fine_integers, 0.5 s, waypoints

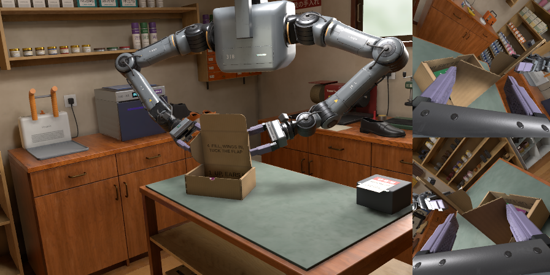R 357 -114 1016, 41 88 -25, 69 -48 -54, 86. L 356 96 1016, 42 -87 -25, -69 -49 53, 86. Base. Camera 1651 575 1359, -87 -44 -22, -44 90 -7
35700,-11426,101555,-18744,-5209,-9784,8560,35612,9558,101580,18748,-5153,9928,8560,0,0,0

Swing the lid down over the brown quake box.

36966,-9569,100839,-18387,-5884,-9113,8557,36885,7722,100931,18456,-5853,9273,8565,13,-1,-5
